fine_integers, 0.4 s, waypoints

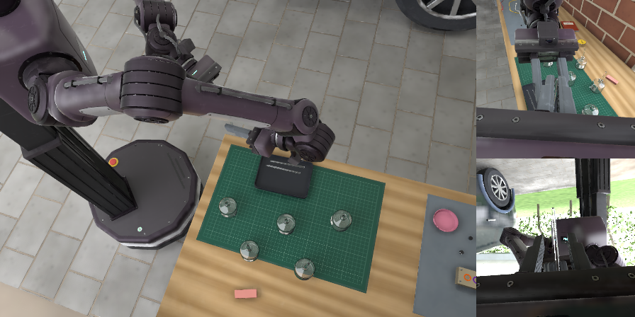R 394 -367 223, -53 79 -31, -83 -55 0, 32. L 386 -354 264, 34 -86 -37, -93 -37 0, 4. Camera 258 -793 971, 12 41 -91, 89 -45 -9
39370,-36728,22316,-19180,10236,13851,3190,38599,-35384,26356,18072,-12218,12207,370

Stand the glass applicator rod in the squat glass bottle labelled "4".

40446,-38495,21953,-19443,10312,13153,3190,38619,-35389,26355,18072,-12218,12205,0
